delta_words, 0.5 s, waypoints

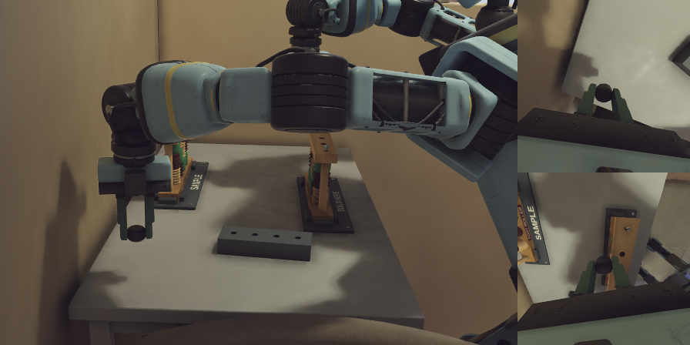R 106 296 1387, 0 100 0, 96 0 28, 29. L -188 415 943, -1 100 0, 98 1 22, 29. Base. Camera 504, 1 31 95, 100 -3 0

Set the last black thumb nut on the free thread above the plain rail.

R right 29 up 16 away 40 ccw 29 close 13 L right 111 up 70 away 86 ccw 29 close 12 B500500500
